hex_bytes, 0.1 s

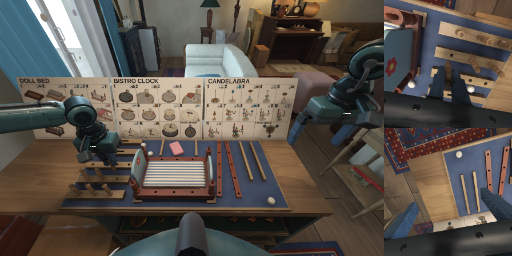R 331 297 288, 1 100 0, -100 1 2, 110. L -276 426 311, 0 100 1, -100 0 0, 13. Base. Head 0 41. Camera 562, 0 66 75, 100 0 0

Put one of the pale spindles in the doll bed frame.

8008008008008008000007E17706FD800800800FFF800800800800800
